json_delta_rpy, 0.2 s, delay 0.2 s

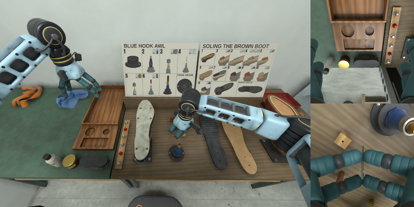R 422 -114 102, 1 -1 -100, -65 76 -1, 0, tips 19 -7 109, 19 9 109, -19 7 108, -19 -8 108. L 497 313 287, 0 0 -100, 0 -100 0, 112, tips 19 66 131, 19 -66 131, -19 -66 131, -19 66 131. Base. Camera 133 2 625, 67 1 -74, 2 -100 0

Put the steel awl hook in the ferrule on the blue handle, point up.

{"right": {"position": {"x": -7.0, "y": 3.7, "z": -5.7}}, "left": {"position": {"x": 0.0, "y": 0.3, "z": -0.1}}}
